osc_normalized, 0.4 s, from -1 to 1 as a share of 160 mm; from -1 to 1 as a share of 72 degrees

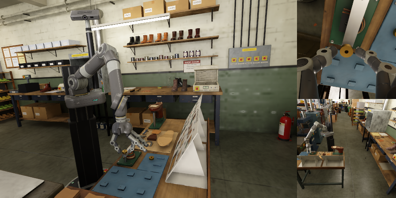R 624 132 892, 0 0 -100, 59 81 0, 38, tips 0 -32 176, 30 125 157, 0 29 179, -30 125 157. Base. Camera 1471 -145 1367, -86 46 -21, 49 87 -7

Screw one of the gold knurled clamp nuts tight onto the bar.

[0.000, 0.002, 0.002, -0.001, -0.002, 0.680, 0.50, 0.000, 0.000, 0.000, 0.000, 0.000, 0.000, 0.000, 0.000, 0.000, 0.000, 0.000, 0.000, 0.000, 0.000, 0.000]
